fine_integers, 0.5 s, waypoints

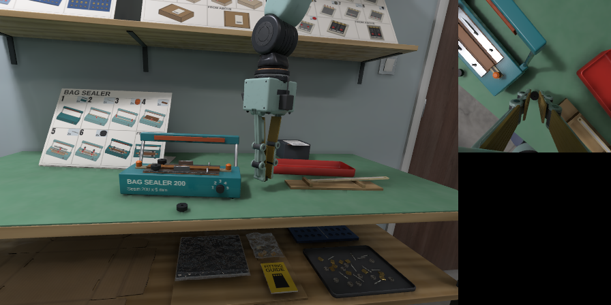R 361 -451 56, 0 0 -100, -83 -56 0, 22. Base. Camera 541 101 237, -14 -96 -23, -99 13 4
36137,-45096,5619,-27751,14643,6,2237,0,0,0

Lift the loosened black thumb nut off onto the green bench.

36021,-45149,2885,-26742,16421,6,1673,-14,2,0
